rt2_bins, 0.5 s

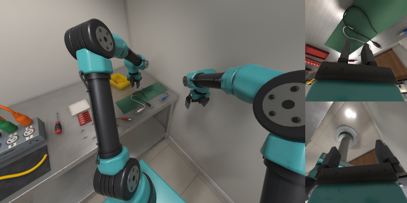R 551 158 150, 0 0 -100, 77 -64 0, 94. L 466 599 123, -1 -4 -100, 40 -91 3, 32. Camera 31 53 650, 53 46 -72, 65 -76 0

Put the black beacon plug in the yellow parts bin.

0 128 128 128 128 128 128 0 127 89 126 132 129 202 169
